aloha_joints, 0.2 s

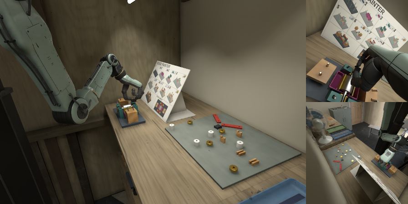R joints -69 11 107 -27 -96 47, 334 455 922, -6 0 -100, 97 24 -6, 10, tips 23 35 129, 24 74 131, 8 54 76, -13 52 67. Torso joints 711. Base. Camera 383 -501 1277, 6 93 -37, 99 -9 -7
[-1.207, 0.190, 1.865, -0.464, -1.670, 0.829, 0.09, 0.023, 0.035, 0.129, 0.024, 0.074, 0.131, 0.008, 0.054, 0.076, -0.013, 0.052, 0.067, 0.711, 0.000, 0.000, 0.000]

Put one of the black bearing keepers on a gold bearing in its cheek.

[-1.206, 0.180, 1.851, -0.458, -1.643, 0.841, 0.00, 0.023, 0.039, 0.127, 0.025, 0.068, 0.128, 0.008, 0.054, 0.076, -0.013, 0.051, 0.067, 0.711, 0.000, 0.000, 0.000]
